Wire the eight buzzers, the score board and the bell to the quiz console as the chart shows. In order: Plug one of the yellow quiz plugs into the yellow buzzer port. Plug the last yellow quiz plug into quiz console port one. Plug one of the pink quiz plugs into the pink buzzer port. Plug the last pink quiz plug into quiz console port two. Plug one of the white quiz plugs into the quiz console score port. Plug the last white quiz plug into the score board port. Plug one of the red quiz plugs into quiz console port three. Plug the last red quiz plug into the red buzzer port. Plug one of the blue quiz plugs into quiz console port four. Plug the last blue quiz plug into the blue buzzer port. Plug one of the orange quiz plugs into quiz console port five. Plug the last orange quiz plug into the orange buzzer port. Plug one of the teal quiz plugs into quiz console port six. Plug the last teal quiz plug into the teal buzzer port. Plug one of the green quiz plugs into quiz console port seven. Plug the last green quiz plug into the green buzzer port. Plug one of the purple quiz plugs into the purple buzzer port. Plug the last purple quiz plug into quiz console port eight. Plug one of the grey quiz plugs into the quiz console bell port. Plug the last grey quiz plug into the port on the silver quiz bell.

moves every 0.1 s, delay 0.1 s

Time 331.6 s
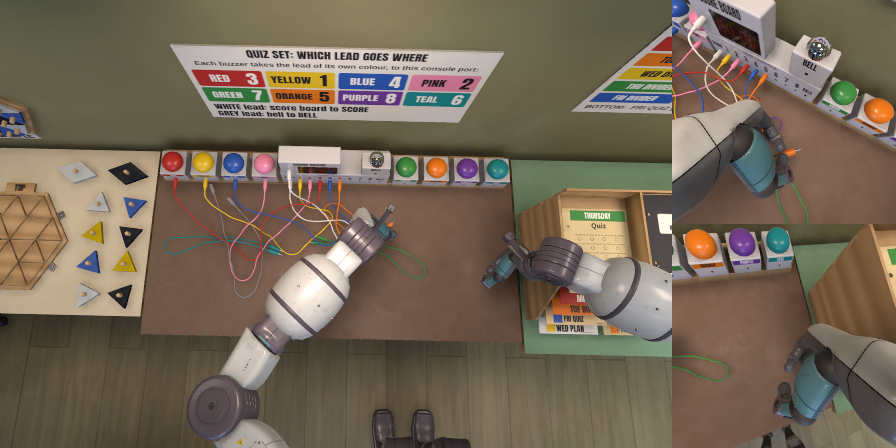C578 R605769270451578460555563555010t524537633i526580635m509554592e713698214 L542780305568573496559442444000t525455633i527430635m509444579e449720200

L494500511496480495500
L495499511496480495500
R500500500 L495501510497481495500e502502502
L496503510498483495500
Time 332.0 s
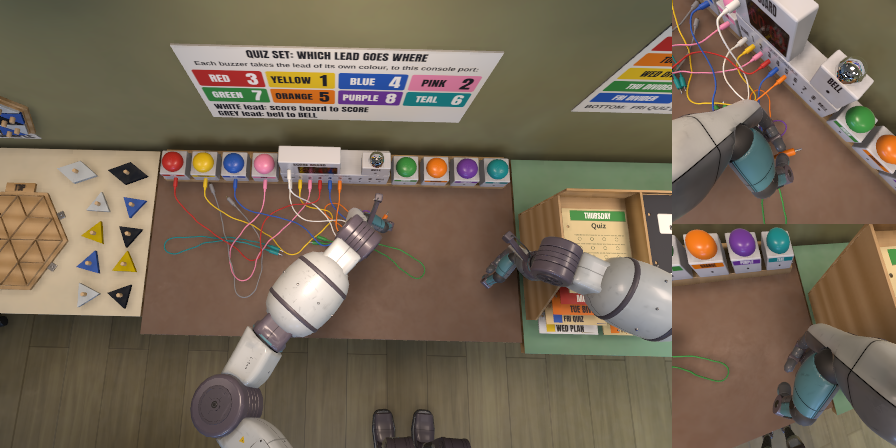C578 R605769270451578460555563555010t524537633i526580635m509554592e713698214 L539780311572568514568434467000t525455633i527430635m509444579e450722201

L496508512498484496500
L498512513498486496500t501494498i501507497
L499516513499488497500t501495498i501506497
L500518512499491498500t501494497
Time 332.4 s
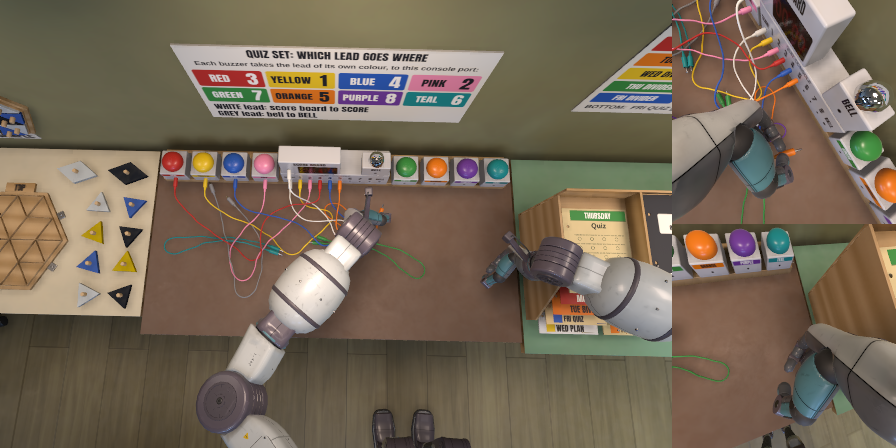C578 R605769270451578460555563555010t524537633i526580635m509554592e713698214 L538784316572565525569430480000t525455633i527430636m509444579e452725202

L501512507500495499500t501496498i501504497
hold
L499500500
hold
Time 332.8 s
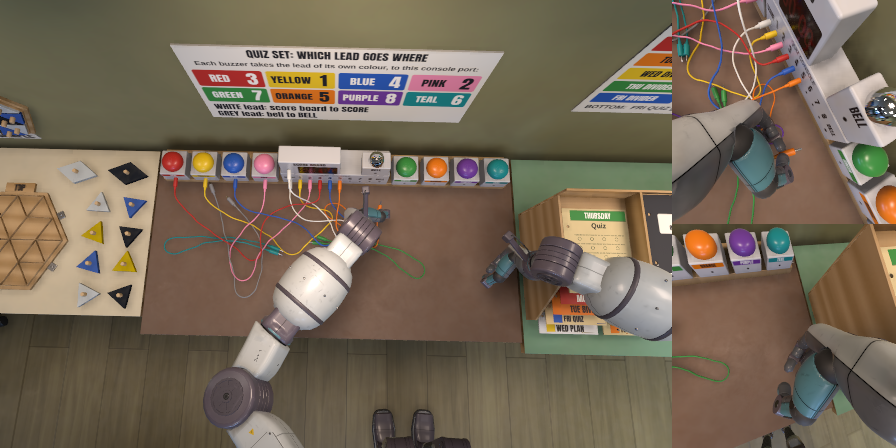C578 R605769270451578460555563555010t524537633i526580635m509554592e713698214 L539787318572564528569430483000t526455633i527430635m509444579e454727203

hold
hold
hold
R503490501502499499500 L501493493
R507479501504497497500 L505485488500499501500
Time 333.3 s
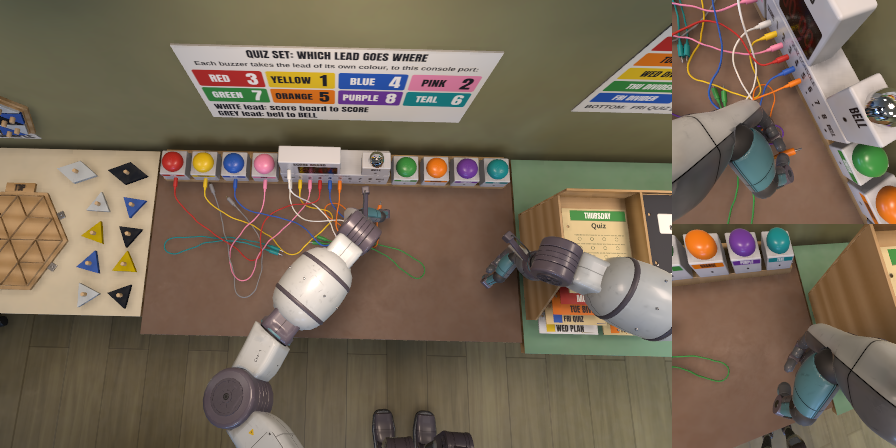C578 R606767271452579461555561557010t524537633i526580635m509554592e713698214 L539786316572564528569430483000t526455633i527430635m509444579e454727202

R512464501506495495500 L518481492501498504500e505492508
R516457501508494494500 L533484501501497507500t501495498i501505497e521494523
R519451503510494494500 L544489509500496509500i501506497e535496532
R520452503510494493500 L546495512500495511500t501494497i501507496e542499535
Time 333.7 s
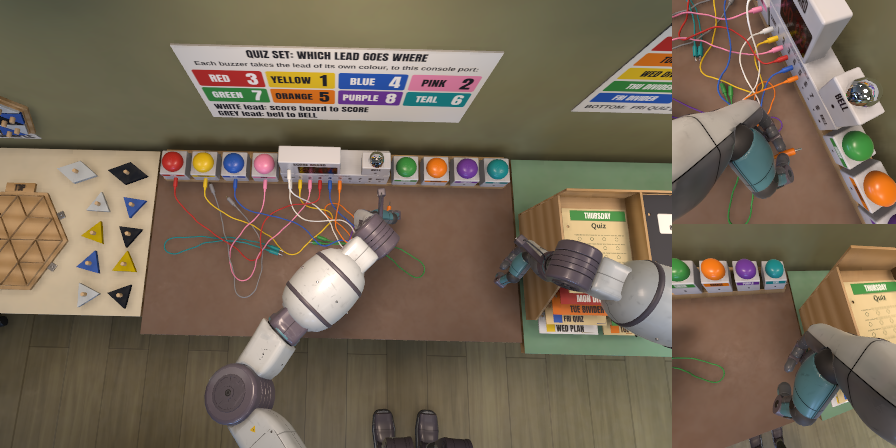C578 R612749271461587468554549568010t524537633i526580635m509554592e717688212 L551781317564570532576437486000t526455633i527430635m509444579e459724209

R519449503510494493500 L547499511500495511500t501493497i501508496e545501533
R517449502510493494500 L546506506500495511500t501492497e547503530
R517450502510493495500 L544512501500495510500t501491496i502509495e546505526
R517454501509493495500 L543517498500495510500e546506522
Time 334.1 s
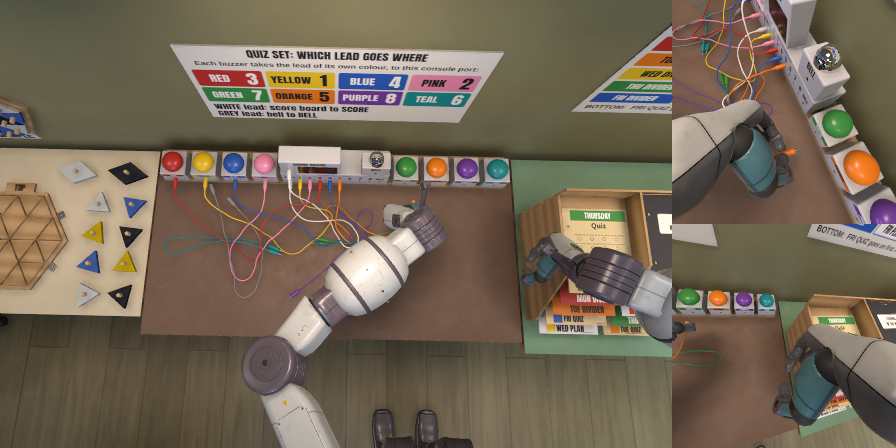C578 R619731273470593477552536578010t524537633i526580635m509554592e722677207 L566782319553577535584447491000t526455633i527430635m509444579e477725221

R514466500507495496500 L540522499500495509500e546508519
R509475501505497497500 L536521504500496508500t501492497i501508496e545507516
R504488501503498499500 L526521512500497506500t501493497e540505513
R501496501 L516518520500498504500t501492496
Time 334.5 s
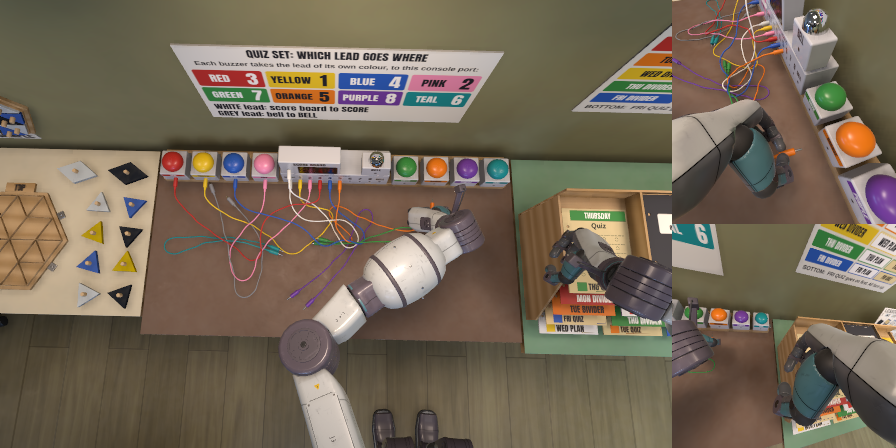C578 R624721273475595484548527583010t524537633i526580635m509554592e725672204 L581792322541583537590457496000t525455633i527430635m509444579e495728228

R500499501500500500500 L506514523500498502500i502509495
L502509520500499501500
L500505512
L500501504
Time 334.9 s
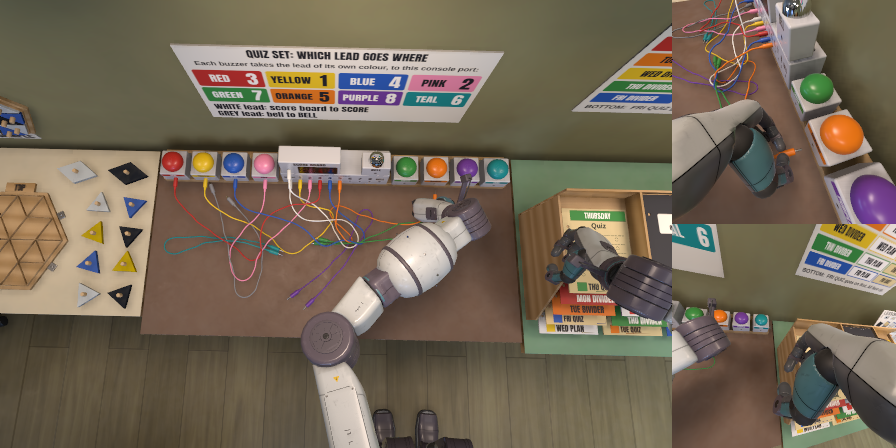C578 R624721273475595484549527583010t524537633i526580635m509554592e725672204 L582796329540584537591458497000t525455633i527430635m509444579e503728230

Lt501493497i501508496
Lt501496498i501506497
Li501505497
R500501500
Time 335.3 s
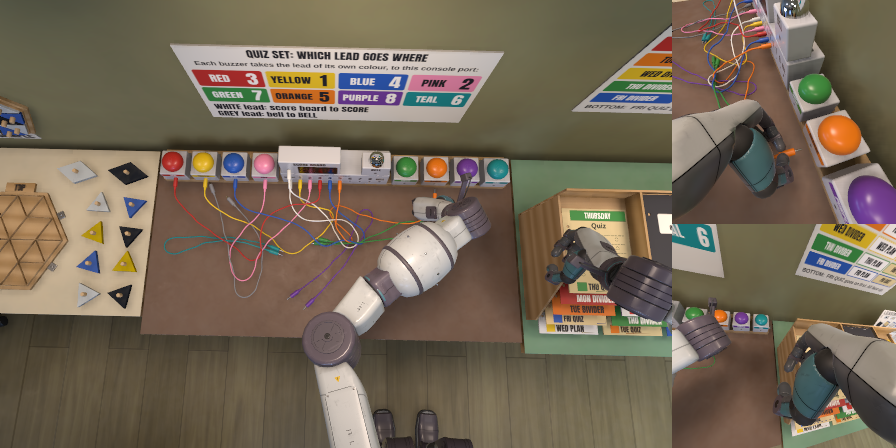C578 R624721273475595484549527583010t524537633i526580635m509554592e725672204 L582796329540584538591458497000t525455633i527430635m509444579e503729230

hold
L500500502500498501500
L501500505499496501500
L502500507498496501500
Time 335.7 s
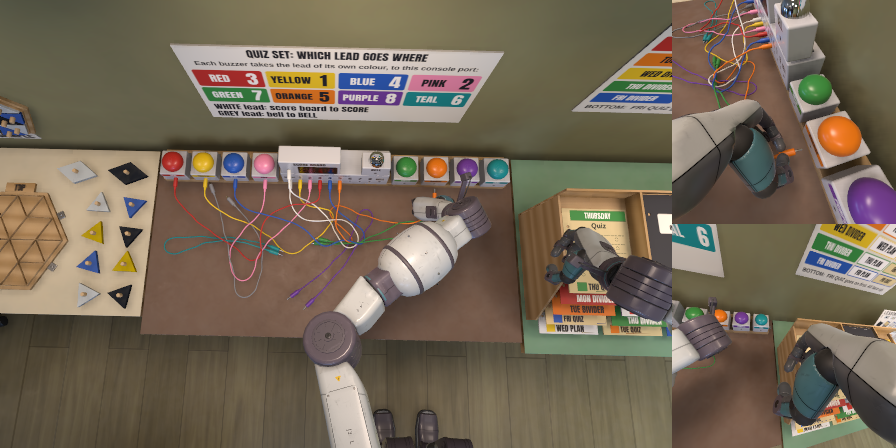C578 R624721273475595484549527583010t524537633i526580635m509554592e725672204 L582796330538584538591459500000t525455633i527430635m509444579e505728231

L501500507
L501500506
L499500505
L499500505
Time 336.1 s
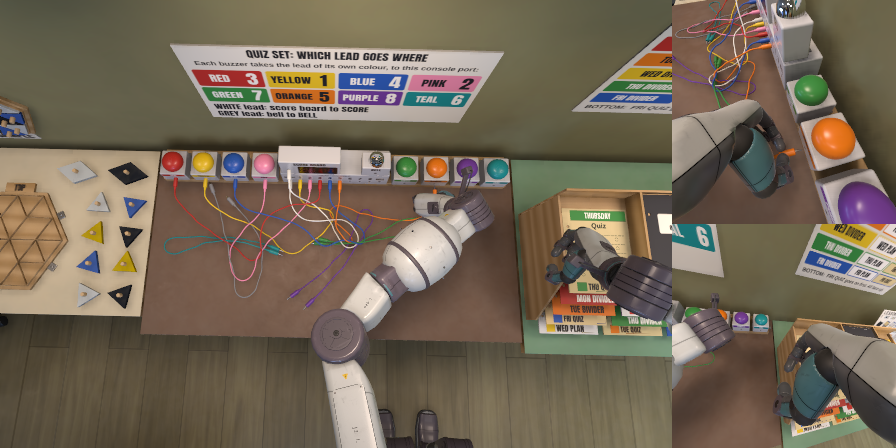C578 R624721273475595484549527583010t524537633i526580635m509554592e725672204 L582796333537585538591459502000t525455633i527430635m509444579e508728232

L500500505500499500500
L501500505
L501499505
L500499504
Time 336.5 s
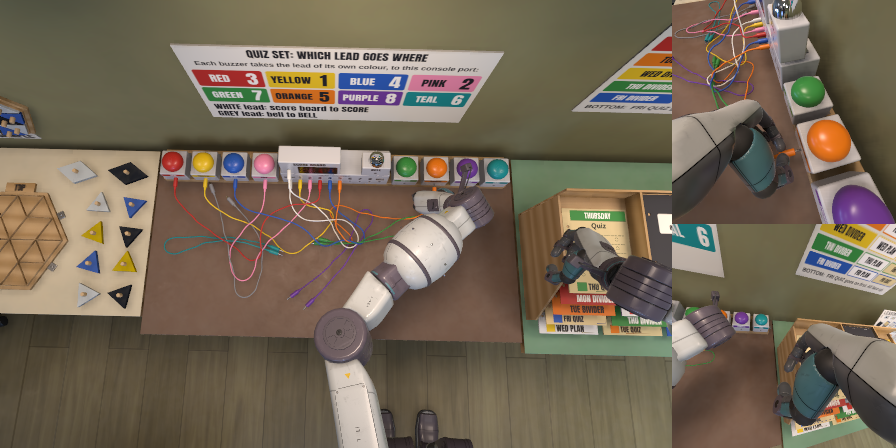C578 R624721273475595484549527583010t524537633i526580635m509554592e725672204 L582796334537585538591459503000t525455633i527430635m509444579e510728232

hold
Lt501495498i501506497
Lt501494498i501507497
Lt501493497i501508496
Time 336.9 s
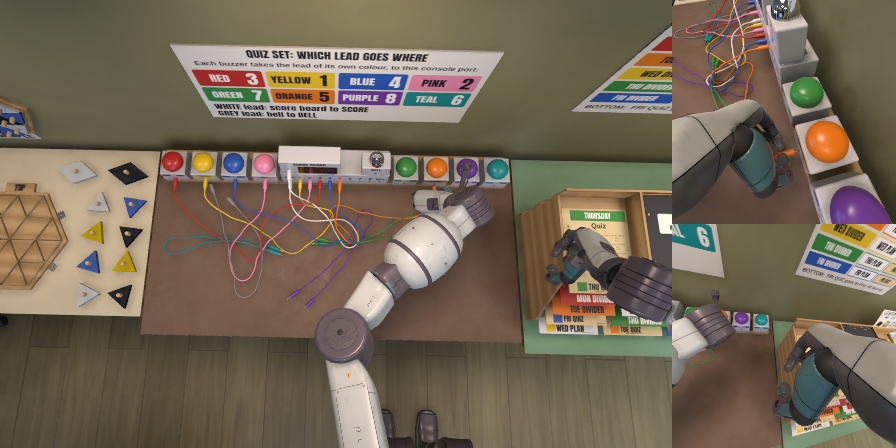C578 R624721273475595484549527583010t524537633i526580635m509554592e725672204 L582796335537585538591459503000t525455633i527430635m509444579e510728232

Lt502492497
Lt502489495i502511494
L501500503t503483491i503517490m500500501
L501500505t503480489i504519488
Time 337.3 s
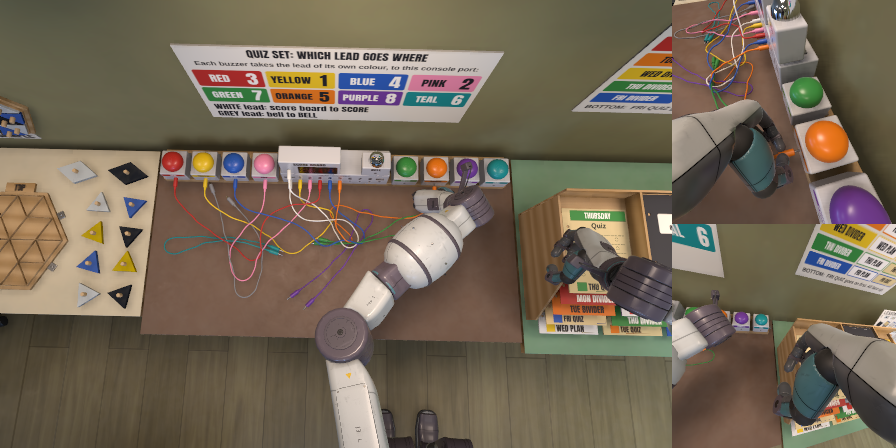C578 R624721273475595484549527583010t524537633i526580635m509554592e725672204 L582796335537585538591459503000t525454633i528430636m509444579e510728232

L501500506i504520487
L502499506t503481489m500500499e504495503
L502499504
L502499504
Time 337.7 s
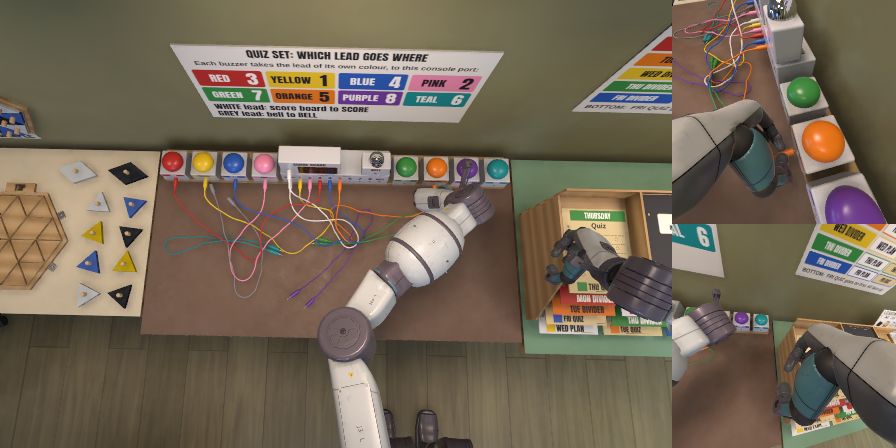C578 R624721273475595484549527583010t524537633i526580635m509554592e725672204 L582796336537585538591459503000t524454633i527429636m509444579e511726233

L502500503
L501501503
hold
L500502504
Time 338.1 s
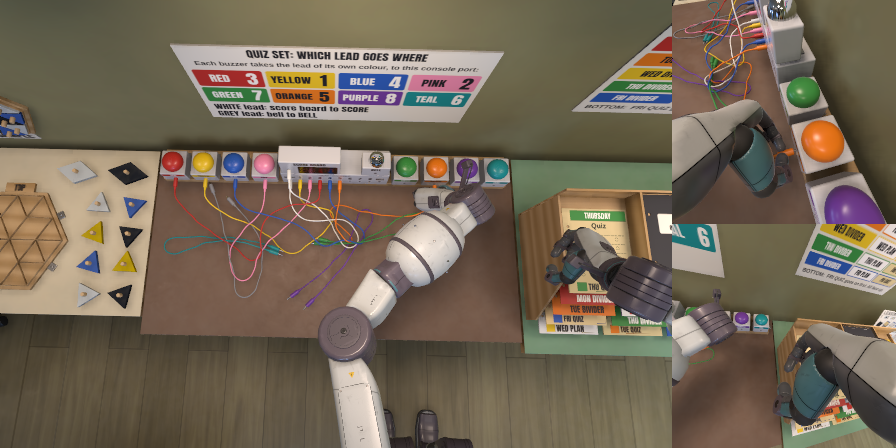C578 R624721273475595484549527583010t524537633i526580635m509554592e725672204 L582796336537585538591459503000t524454633i527429636m509444578e512727233

L499502504
L499501504
L498500504
L499499504
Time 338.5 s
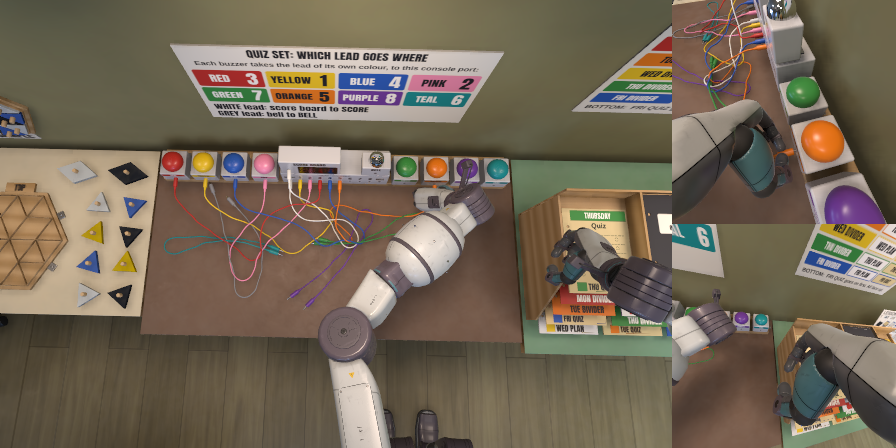C578 R624721273475595484549527583010t524537633i526580635m509554592e725672204 L582796336537585538591459503000t524454633i527429636m509444578e511727233

hold
L500498504
L501498504
L502499504
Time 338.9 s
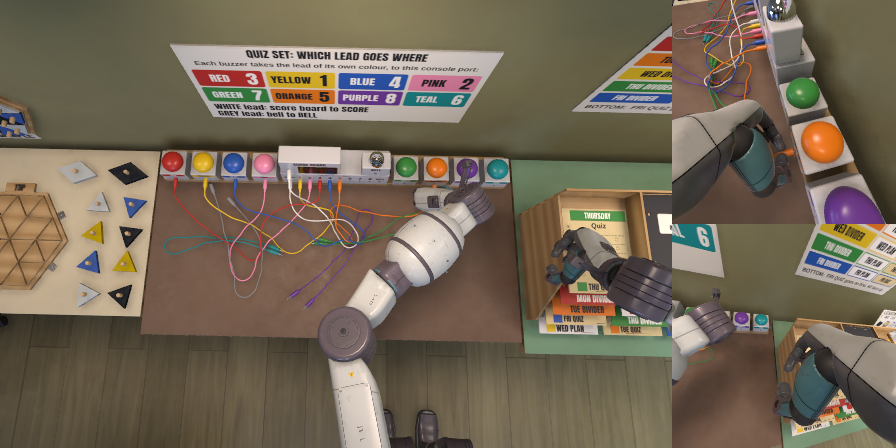C578 R624721273475595484549527583010t524537633i526580635m509554592e725672204 L582796336537585538591459503000t524454633i527429636m509444578e511727233

L502499504
L502500504
L502500506
L501500507
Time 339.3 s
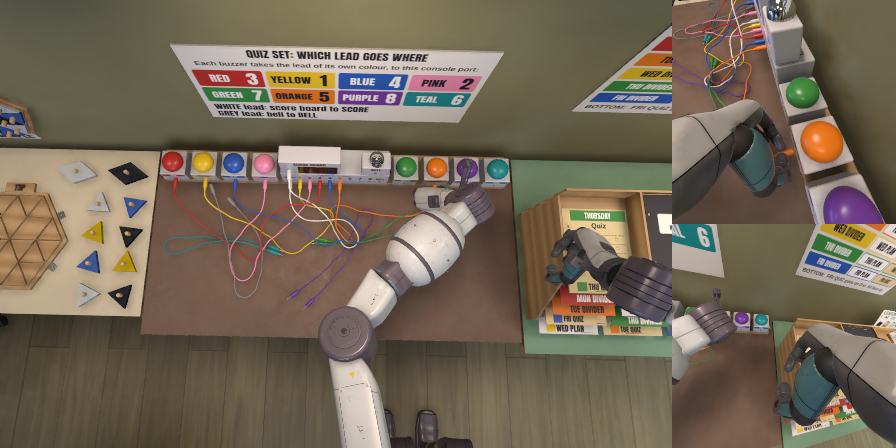C578 R624721273475595484549527583010t524537633i526580635m509554592e725672204 L582796336537585538591459503000t524454633i527429636m509444578e512727233

L501500508
L501500509t506481490
L502500508
L502499507t504481489
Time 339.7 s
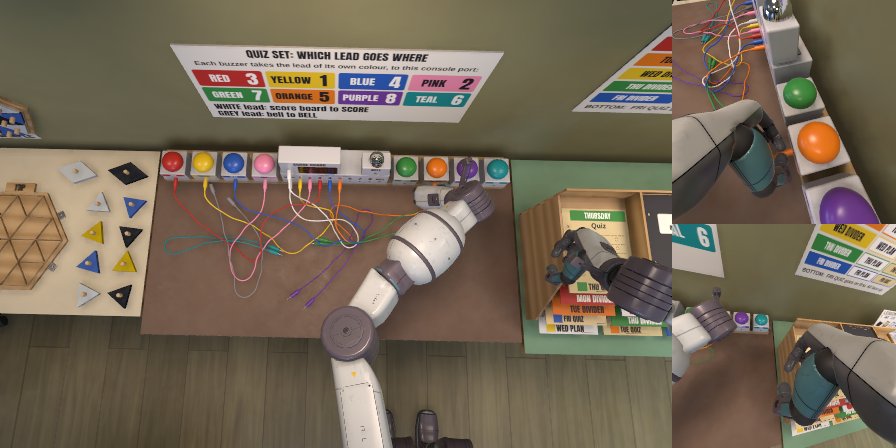C578 R624721273475595484549527583010t524537633i526580635m509554592e725672204 L582796338537585538591459503000t523454633i527429636m509444578e513726233

L502499508
hold
hold
hold
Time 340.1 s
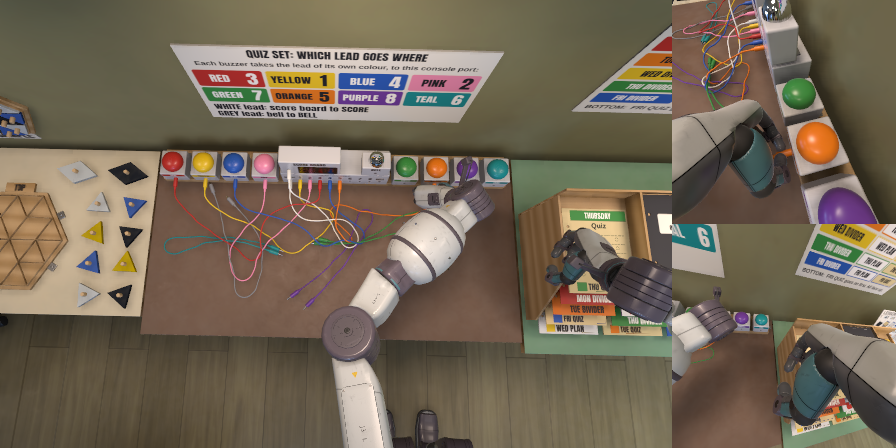C578 R624721273475595484549527583010t524537633i526580635m509554592e725672204 L582796338537585538591459503000t521453633i527429636m509444578e513726234

hold
L502500503
L501500501
L501500499
L500500497
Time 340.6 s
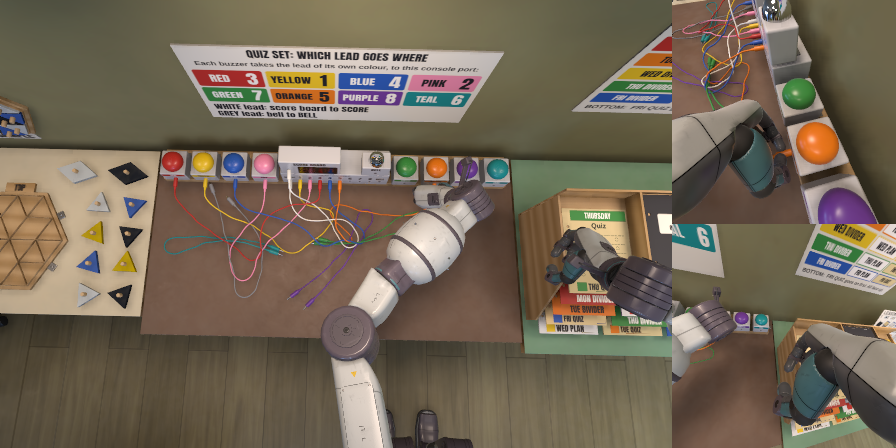C578 R624721273475595483549527583010t524537633i526580635m509554592e725672204 L582796338537585538591459503000t522453633i527429636m509444578e513726233

hold
Lt504483490i504519488
Lt504482490
Lt504481489i504520487
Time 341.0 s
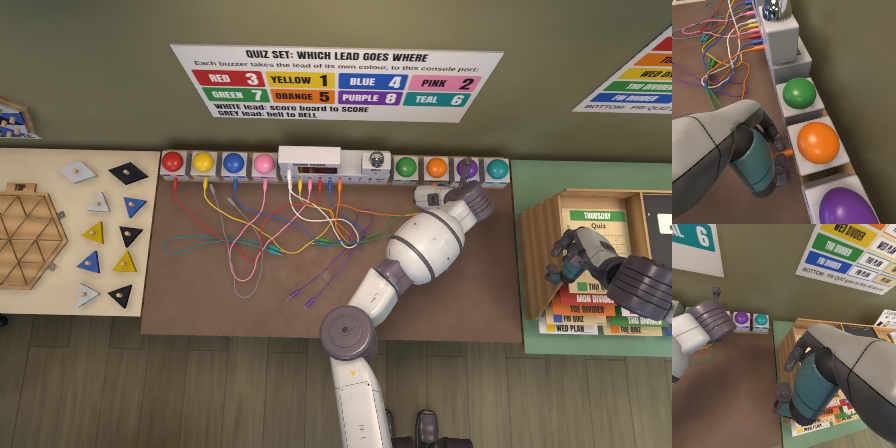C578 R624721273475595483549527583010t524537633i526580635m509554592e725672204 L582796338537585538591459503000t523454633i528429636m509444578e512727233

hold
hold
hold
L500500500t502490495i501511494
Lt499500500i500501500
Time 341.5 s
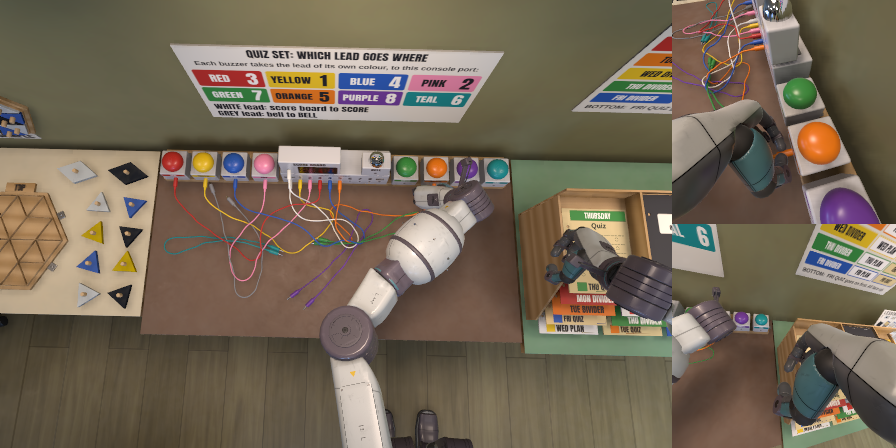C578 R624721273475595483549527583010t524537633i526580635m509554592e725672204 L582796338537585538591459503000t523454633i528429636m509444578e512727233

Lt500501500i500499500
L500500500
Lt501501500i500499500
L500499500t500502500i500498500
L498495496t501505500i500494500m500500501
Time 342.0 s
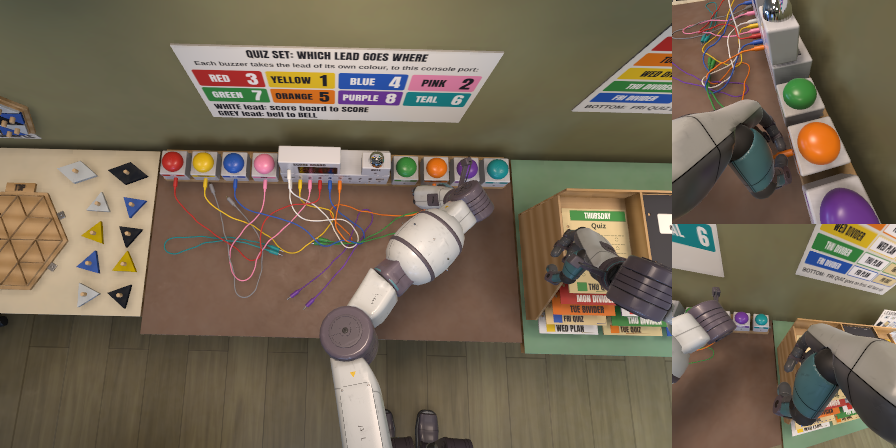C578 R624721273475595483549527583010t524537633i526580635m509554592e725672204 L582796338537585538591459503000t523456633i528427636m509444578e512727233

L496489491t501509500i499491499m500501506
L495484485t501507500i499494499m500502509e481494499
L497481480i499497499m500502509e480493498
L501479473500501501500t500501500i499500500m500500507e479494497
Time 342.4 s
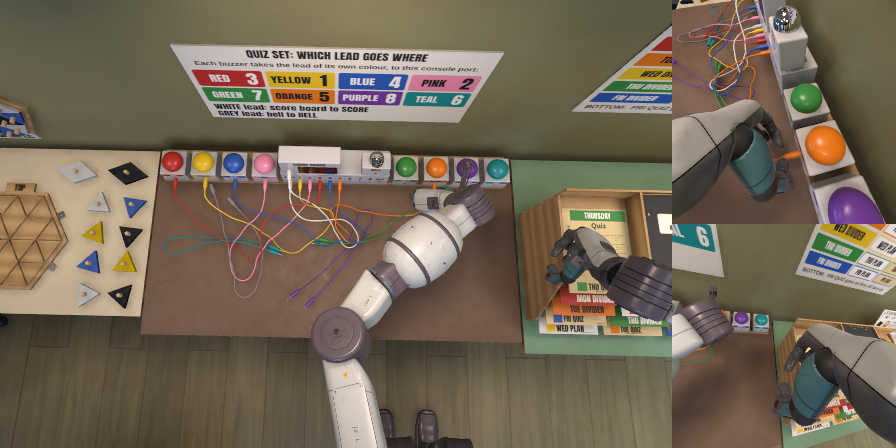C578 R624721273475595483549527583010t524537633i526580635m509554592e725672204 L581789331537585539591459503010t524464633i527420635m509447588e506725233

L504480466499503502500m500499505e480496496
L503484460499505505500e480497496
L502488459499507507500m500500502e482496496
L500492466500507507500
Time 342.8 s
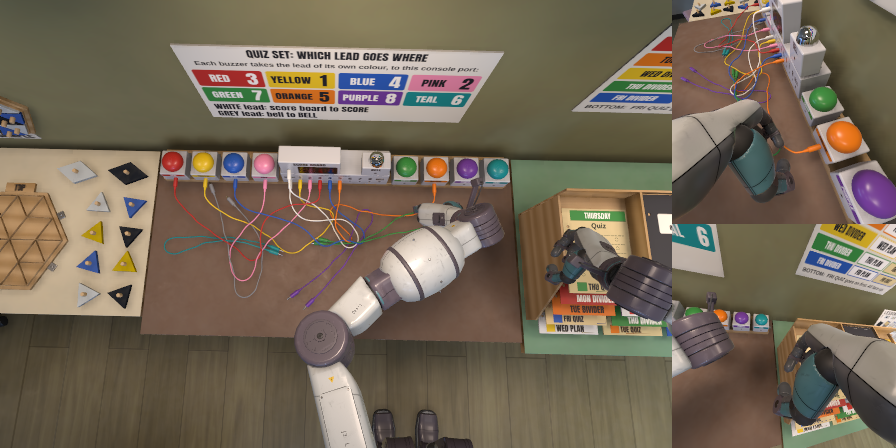C578 R624721273475595483549527583010t524537633i526580635m509554592e725672204 L582783315533587536594466496010t524464633i526420636m509446592e497724231

L500495475499505505500
L500498487499503503500
hold
hold
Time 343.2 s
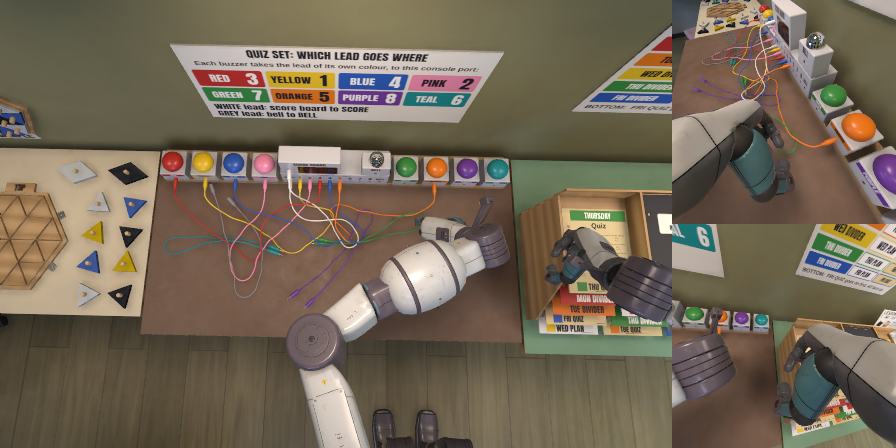C578 R624721273475595483549527583010t524537633i526580635m509554592e725672204 L581782310531588535595469492010t524464633i526420636m509446593e495723230

hold
hold
hold
L489499498500504500500
L477498497501508501500
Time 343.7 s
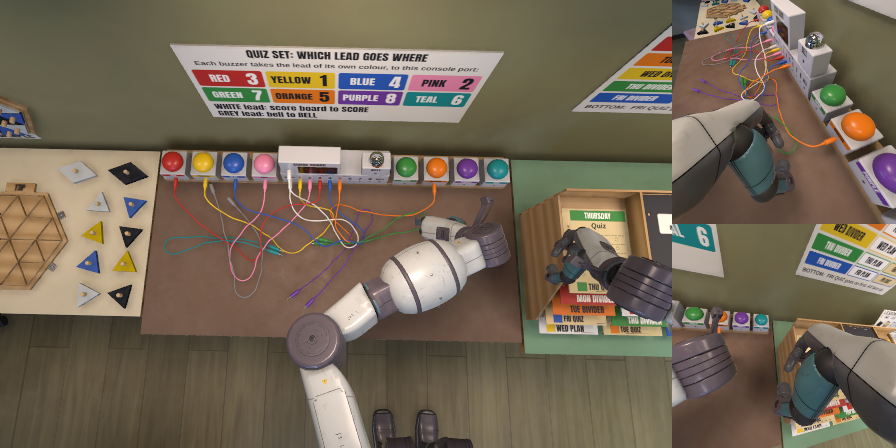C578 R624721273475595484549527583010t524537633i526580635m509554592e725672204 L581782310532589534595470491010t524464633i526420636m509446593e494723229

L460497496501513502500e455489486
L451495494501517503500e446484480
L445494494501519503500e440483474
L444495493502520503500e440484469
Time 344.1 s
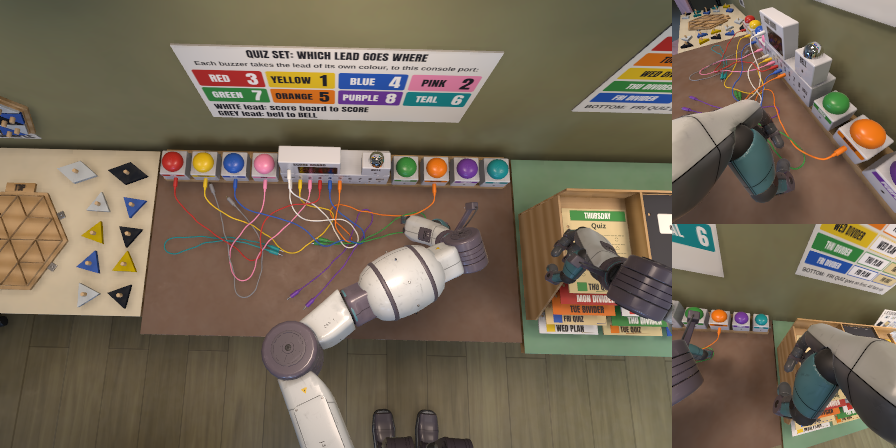C578 R624721273475595484549527583010t524537633i526580635m509554592e725672204 L565781308534589529593473473010t524464633i526420636m509446593e474718222

L444496493502520502500e441485465
L445495493502520502500e444484462
L445495494502520502500e448483460
L445497493503520502500e451483458
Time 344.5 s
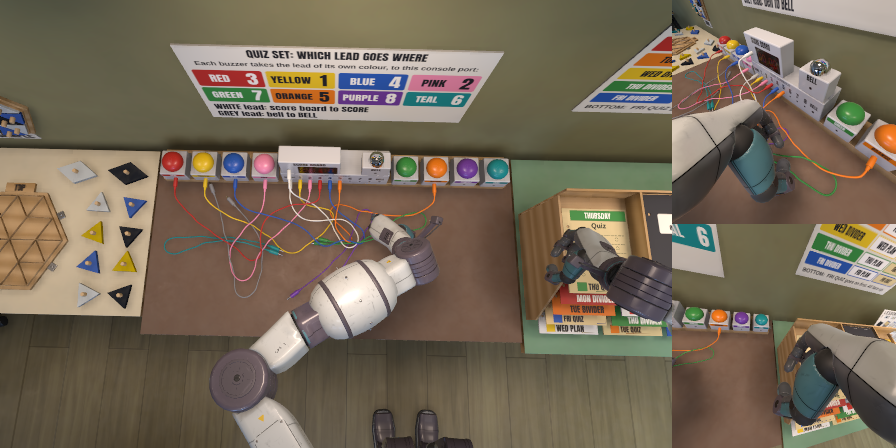C578 R624721273475595484549527583010t524537633i526580635m509554592e725672204 L544779305538590522582478448010t524464633i526420636m509446593e452712207

L444497493503520502500e454484456
L445498493503520501500e458484455
L445500494503520501500e463485456
L445501494503520501500e467485457
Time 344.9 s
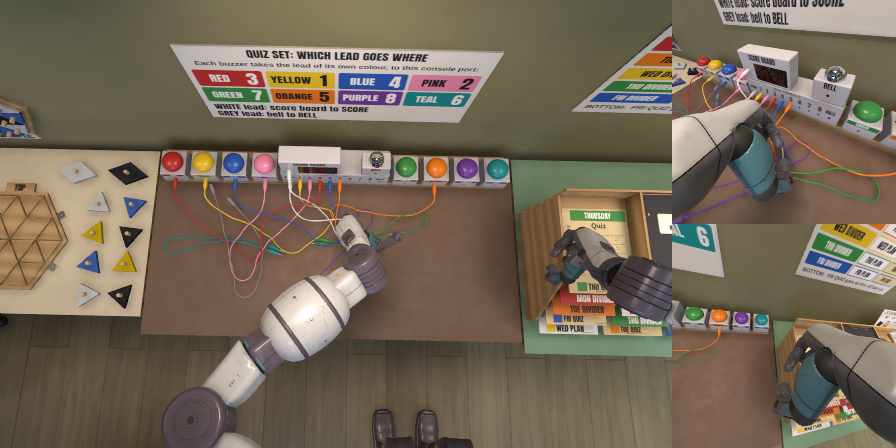C578 R624721273475595484549527583010t524537633i526580635m509554592e725672204 L522778302540590514565483426010t524464633i526420636m509446593e435705190

L445503493503520501500e471486458
L444503494503520500500e475486461
L445505494504520499500e479486464
L445507494504520499500
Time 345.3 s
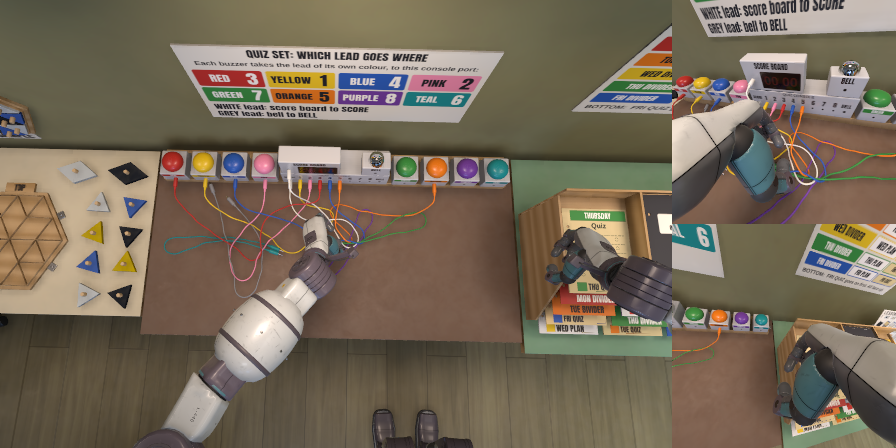C578 R624721273475595484549527583010t524537633i526580635m509554592e725673204 L500779298542591506542487410010t524464633i526420636m509446593e425700174

L448507495503519499500
L451509495503518499500
L454509495503517499500
L455508495503516499500
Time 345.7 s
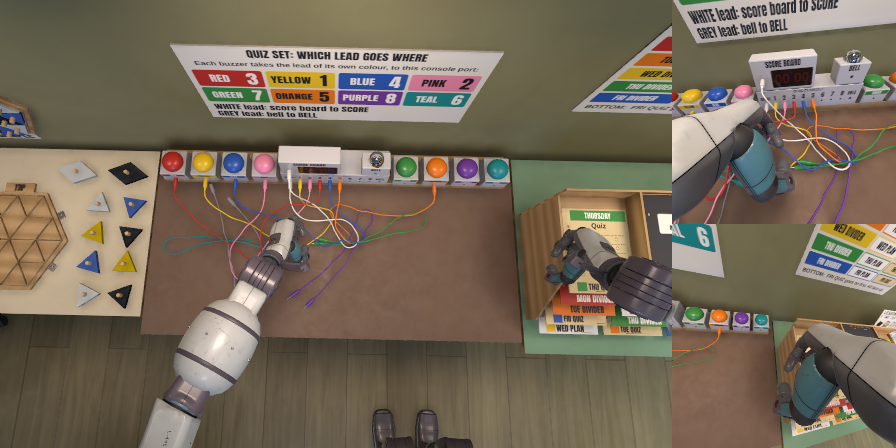C578 R624721273475595484549527583010t524537633i526580635m509554592e725672204 L480782295543590500516492402010t524464633i526420636m509446593e421698166

L456508495503516499500
L455509495503517499500
L453510495503518499500
L451512494503518499500
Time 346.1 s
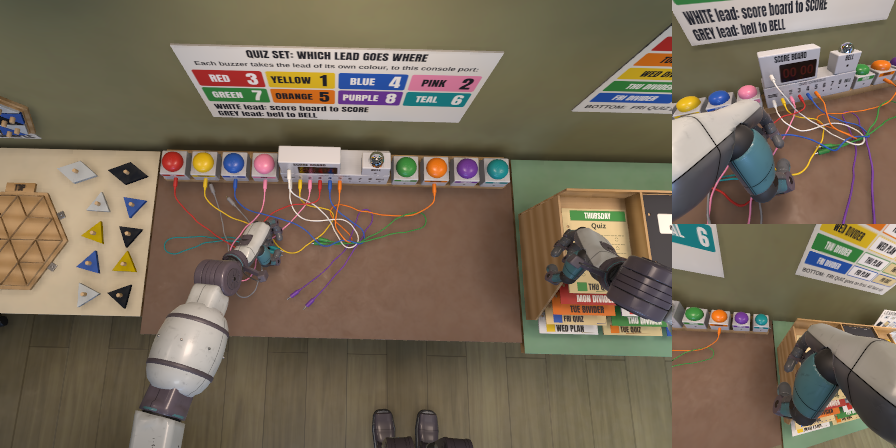C578 R624721273475595484549527583010t524537633i526580635m509554592e725672204 L461786293543590493493496400010t524464633i526420636m509446593e421701164

L453515494503518498500
L463517495502514499500
L476516498501509499500
L489510499
